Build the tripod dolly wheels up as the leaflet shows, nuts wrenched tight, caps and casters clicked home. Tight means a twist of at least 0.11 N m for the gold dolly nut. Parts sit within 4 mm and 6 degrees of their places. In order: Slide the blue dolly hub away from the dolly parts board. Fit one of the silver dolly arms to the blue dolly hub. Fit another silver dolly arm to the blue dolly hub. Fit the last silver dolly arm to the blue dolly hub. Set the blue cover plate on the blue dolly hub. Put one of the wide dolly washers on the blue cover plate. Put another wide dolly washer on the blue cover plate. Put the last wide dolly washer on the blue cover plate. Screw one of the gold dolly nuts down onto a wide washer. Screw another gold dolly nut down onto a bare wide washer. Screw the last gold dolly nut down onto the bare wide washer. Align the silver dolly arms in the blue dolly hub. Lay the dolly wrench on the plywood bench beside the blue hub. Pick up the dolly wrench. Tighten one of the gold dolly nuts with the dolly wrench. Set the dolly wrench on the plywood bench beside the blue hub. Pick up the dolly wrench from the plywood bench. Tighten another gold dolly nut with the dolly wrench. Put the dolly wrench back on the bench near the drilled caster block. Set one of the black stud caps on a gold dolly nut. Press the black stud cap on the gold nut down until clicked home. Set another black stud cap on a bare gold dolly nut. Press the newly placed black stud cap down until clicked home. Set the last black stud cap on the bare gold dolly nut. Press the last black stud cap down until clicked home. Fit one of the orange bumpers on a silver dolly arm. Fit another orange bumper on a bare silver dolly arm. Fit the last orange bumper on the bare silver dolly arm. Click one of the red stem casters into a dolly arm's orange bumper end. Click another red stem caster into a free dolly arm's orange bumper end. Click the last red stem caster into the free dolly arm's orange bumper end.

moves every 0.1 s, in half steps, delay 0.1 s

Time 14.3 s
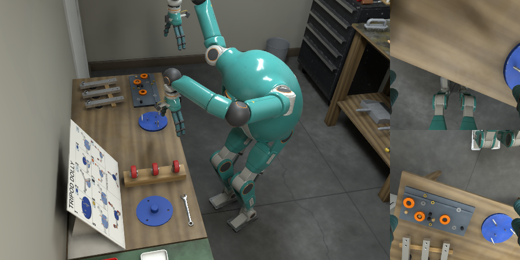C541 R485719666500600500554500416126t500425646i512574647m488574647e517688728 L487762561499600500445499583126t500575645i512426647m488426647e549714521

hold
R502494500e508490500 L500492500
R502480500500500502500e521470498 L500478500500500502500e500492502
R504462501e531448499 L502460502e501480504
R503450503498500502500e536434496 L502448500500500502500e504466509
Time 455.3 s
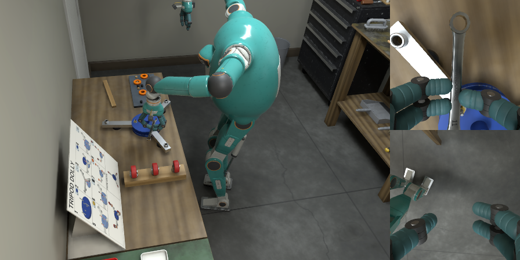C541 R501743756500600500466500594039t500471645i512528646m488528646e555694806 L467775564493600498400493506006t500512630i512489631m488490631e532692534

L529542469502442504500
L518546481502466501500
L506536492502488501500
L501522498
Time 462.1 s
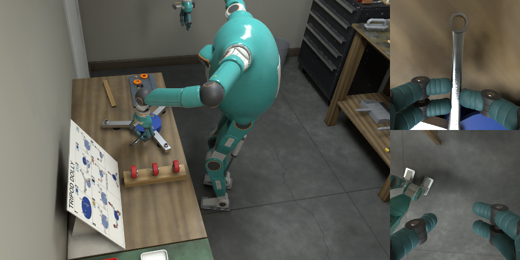C541 R501743756500600500466500594039t500471645i512528646m488528646e555694806 L454785562490599505418489556006t500512630i512489632m488490631e525702534

Le507522495
L501500498e506526495
Le509528495
Le505532497
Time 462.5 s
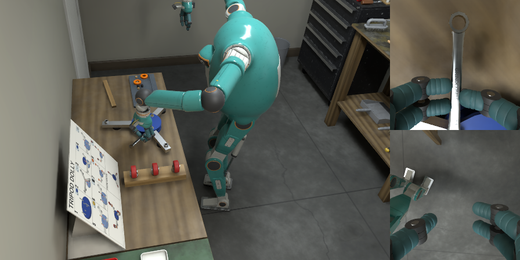C541 R501743756500600500466500594039t500471645i512528646m488528646e555694806 L454785562490599505418489556006t500512630i512489632m488489631e526708533

Le505540497
Le508546496
Le506548499
Le507552501
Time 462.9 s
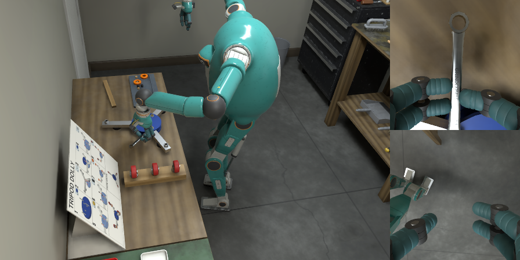C541 R500743756500600500466500594039t500471645i512528646m488528646e555694806 L454785562490599505418489556006t500512630i512489632m488489631e528716532

Le505558504
L500498500e503552505
L500482500e503524502
L501462498
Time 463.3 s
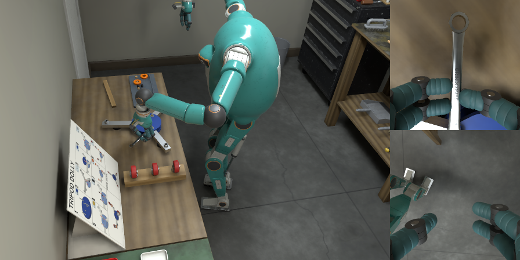C541 R501743756500600500466500594039t500471645i512528646m488528646e555694806 L454784562490599505418489556006t500512630i512489632m488490631e529727533

L501434498
L510418497
L539426490500496500500e534446486
L566446483501492498500e563458481
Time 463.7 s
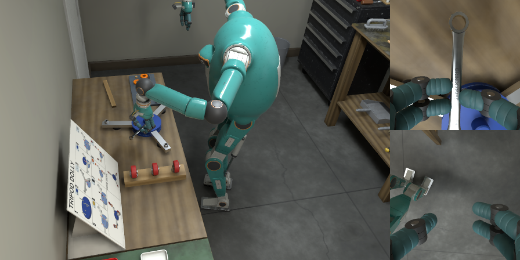C541 R500743756500600500466500594039t500471645i512528646m488528646e555694806 L456770562490599504418489556006t500512630i512489632m488490631e530721532

L582470480503490500500e575492482
L587490479503492500500
L594502477501490498500
L599496474500490500500
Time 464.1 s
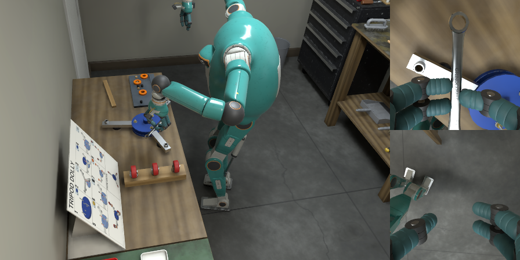C541 R501743756501600500466500594039t500471645i512528646m488528646e555694806 L471765559490599505415489551006t500512630i512489632m488490631e545719528

L607500474501488498500e603538504
L609500474501488498500e612512509
L609500474500488497500e621488514
L607500474500490497500e620486522
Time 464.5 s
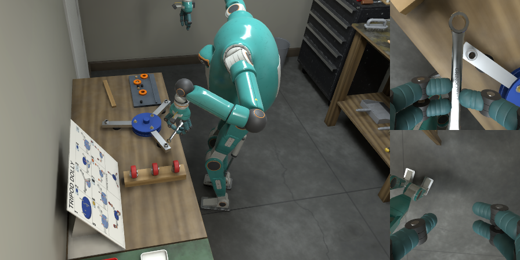C541 R501743756500600500466500594039t500471645i512528646m488528646e555694806 L496765553489599505411488543006t500512630i512489632m488490631e568728529

L600498466501488498500e609504532
L588500449502484497500
L562502427501480496500i500506496m500506496
L527502407499478494500
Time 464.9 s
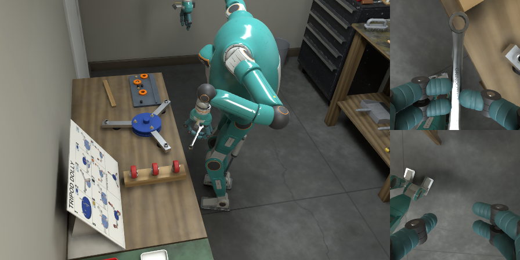C541 R501743756500600500466500594039t500471645i512528646m488528646e555694806 L516765543490599505406489534006t500512630i512489632m488490631e592728535

L500502396501478493500
L484502394499478494500
L480500393499478494500
L480500393498478493500
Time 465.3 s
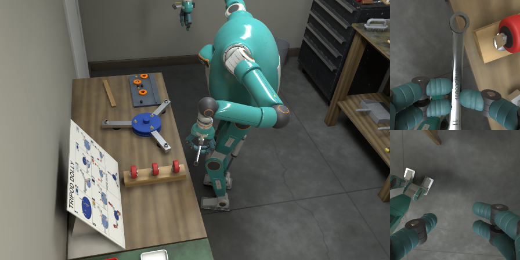C541 R500743756500600500466500594039t500471645i512528646m488528646e555694806 L516765521493600504402493517006t500513630i512490631m488490630e592727535

L478502394497478495500
L478500394497476498500
L478500394498476496500
L478502392497478495500
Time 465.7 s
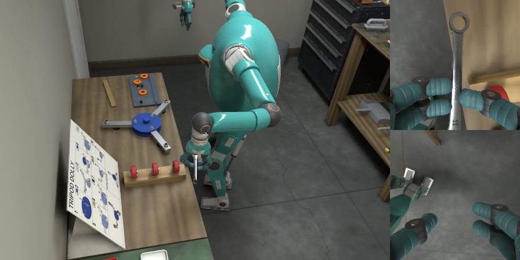C541 R501743756500600500466500594039t500471645i512528646m488528646e555694806 L512765498496600502400496500006t500513630i512490631m488490630e582722531

L477510396497478495500
L476524400497480495500
L482540420495484496500
L488558450496490499500
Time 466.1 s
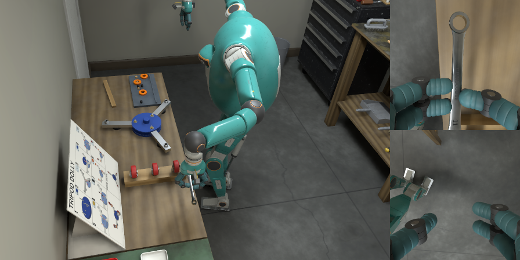C541 R501743756500600500466500594039t500471645i512528646m488528646e555694806 L508768476500600501401500485006t500513630i512490631m488490630e564716527

L494566478
L497560495497498500500
L497556500
L499554502
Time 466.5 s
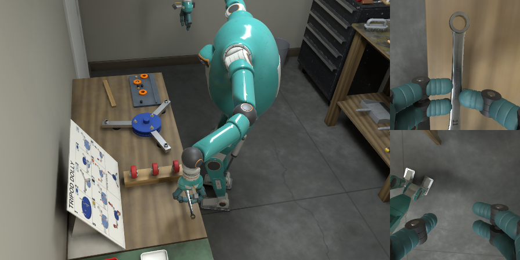C541 R501743756500600500466500594039t500471645i512528646m488528646e555694806 L507781472500600500402500482006t500513630i512490631m488490630e557721527

L500550500
L499542502m500505498
L499528502
L498512499
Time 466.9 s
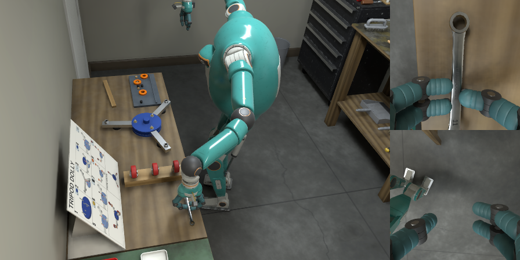C541 R501743756500600500466500594039t500471645i512528646m488528646e555694806 L507791472500600500402500481006t500513630i512490631m488490631e557726528

hold
hold
hold
L500502500
L500506500
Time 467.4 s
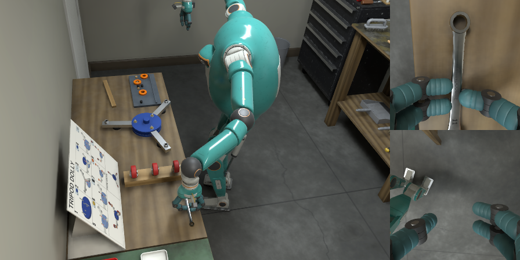C541 R501743756500600500466500594039t500471645i512528646m488528646e555694806 L507792472500600499402500481006t500513630i512490631m488490631e556727528

L499510502
L499510502
L500500500
hold
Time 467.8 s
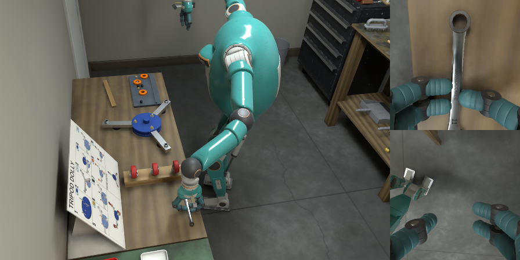C541 R501743756500600500466500594039t500471645i512528646m488528646e555694806 L507793472500600499402500482006t500513630i512489631m488489631e556727528

hold
hold
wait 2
Lt500496498i500504498m500504498
Lt500499500i500501500m500501500
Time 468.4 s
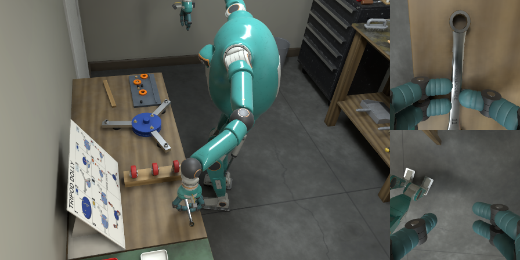C541 R501743756500600500466500594039t500471645i512528646m488528646e555694806 L507793472500600499402500481006t500513630i512489631m488490631e556727528

Lt500501500i500499500m500499500
Lt500503500i500497500m500497500
L502500501t500504500i500495500m500495500
Lt500505500i500495500m500494500
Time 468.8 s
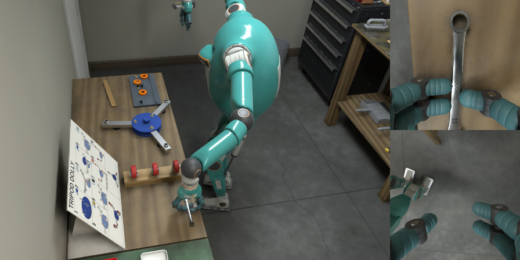C541 R501743756500600500466500594039t500471645i512528646m488528646e555694806 L507793472500600499402500481008t500514630i512489631m488489631e556727528

L500500500t500503500
hold
hold
hold
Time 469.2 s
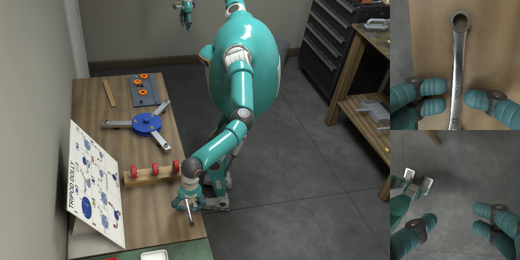C541 R501743756500600500466500594039t500471645i512528646m488528646e555694806 L507793472500600499402500481018t500518630i512484631m488483631e556727528

hold
Le499512502
Le496522502
L500498500
L500484500
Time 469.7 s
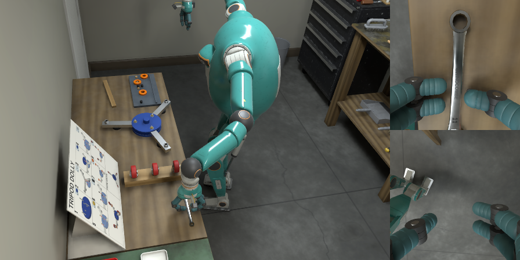C541 R501743756500600500466500594039t500471645i512528646m488528646e555694806 L507793472500600500402500481018t500518630i512484631m488483631e556729528

L500464500
L500442500
L502424501
L499408507
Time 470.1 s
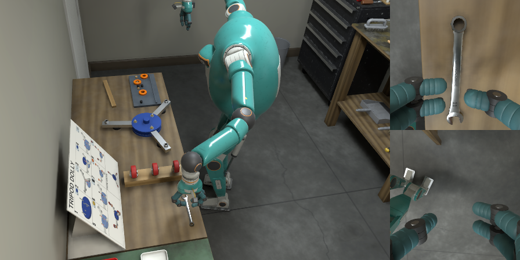C541 R501743756500600500466500594039t500471645i512528646m488528646e555694806 L507783472500600499402500481018t500518630i512484631m488483631e557726528

L492402519
L481424551e520480498
L469454582e532502502
L464480599
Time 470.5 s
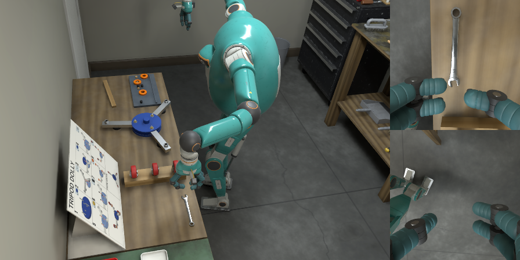C541 R501743756500600500466500594039t500471645i512528646m488528646e555694806 L504766480500600499402500482018t500518630i512484631m488483631e561718527

L462494604e514522501
L462502604e502526501
L459500605
L459500608503500500500
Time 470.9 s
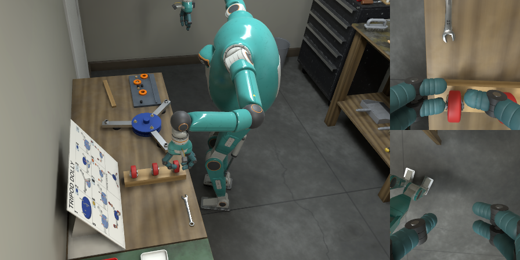C541 R501743756500600500466500594039t500471645i512528646m488528646e555694806 L495764502500600499402500481018t500518630i512484631m488483631e565721528

L460500606
L459500605
L459500605
L459500605
